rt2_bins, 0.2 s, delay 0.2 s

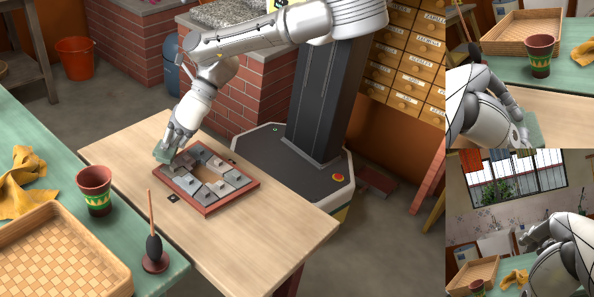R 512 -102 1009, 42 75 -51, 89 -23 38, 104, tips 9 -10 133, 25 112 135, 7 113 135, -11 113 131. L 684 183 751, 31 -32 -89, -72 -70 0, 3, tips 17 -37 123, 19 -64 124, 7 -48 68, -11 -46 60. Camera 1040 878 1365, -47 -62 -63, -81 58 4

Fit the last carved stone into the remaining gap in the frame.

0 128 128 128 128 128 128 0 128 128 128 128 128 128 128 128 128 128 128 128 122 139 127 130 128 157 255 128 128 128 128 128 128 128 128 128 128 128 128
